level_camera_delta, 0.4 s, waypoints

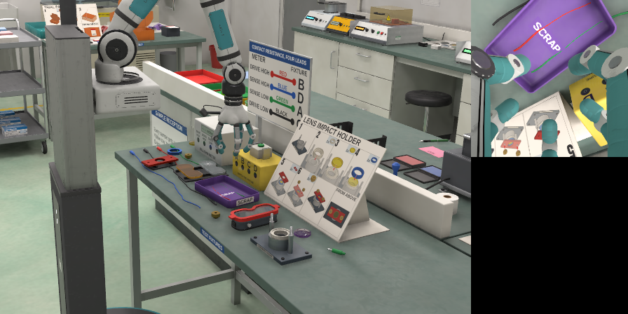R 2 693 2137, 0 100 -1, 86 0 52, 68, tips 0 -42 147, 40 -13 146, 24 34 147, -25 34 147, -40 -13 147. Base. Camera 861, 1 32 95, 100 -2 0

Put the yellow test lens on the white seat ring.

R447495639501477500499t500500500i500500500m500500499r500500500l500500500 B500500500
